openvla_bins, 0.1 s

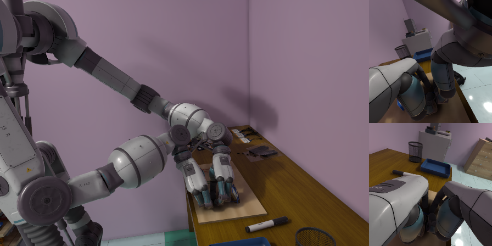R 83 278 892, 39 84 37, 7 38 -92, 0, tips 23 48 134, 28 68 136, 9 55 79. L 108 275 892, -17 98 7, -26 -11 96, 6, tips 25 -39 133, 26 -77 135, 9 -54 93. Base. Camera 535, -8 -96 -28

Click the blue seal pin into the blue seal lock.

128 128 128 128 128 128 1 128 128 128 128 128 128 128 129 127 128 128 128 128 128 128 18 128 128 128 128 128 128 128 128 128 128 128 128
